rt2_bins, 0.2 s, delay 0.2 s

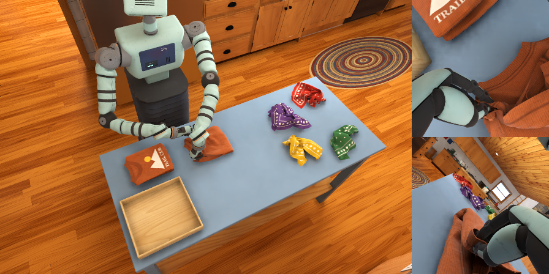R 436 35 889, 9 48 -87, 16 86 49, 0, tips 10 41 101, 17 42 104, 3 47 105. L 560 27 888, -10 57 -82, -14 81 57, 0, tips 14 -42 101, 22 -46 105, 3 -41 103. Base. Camera 1210 -296 2098, -50 27 -82, 43 90 3

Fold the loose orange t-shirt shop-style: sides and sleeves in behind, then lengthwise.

0 128 128 128 129 127 128 255 128 128 128 128 128 128 128 128 128 128 127 128 128 128 128 255 128 128 128 128 128 128 128 128 128 128 128 128
